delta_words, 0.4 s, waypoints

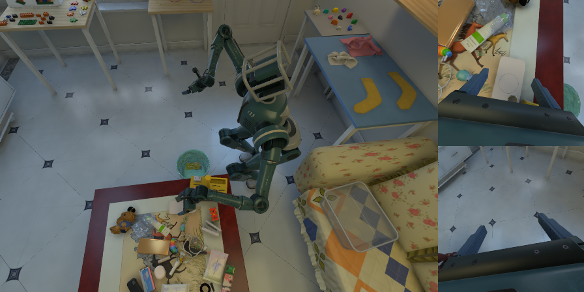R -164 989 1054, -61 67 42, 56 -1 83, 110. L -175 1161 333, -58 82 -4, -7 0 100, 92. Base. Camera 1738, 3 85 52, 100 -3 0

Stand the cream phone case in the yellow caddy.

R right 0 L left 15 down 51 away 1 tipaway 0 B500500500
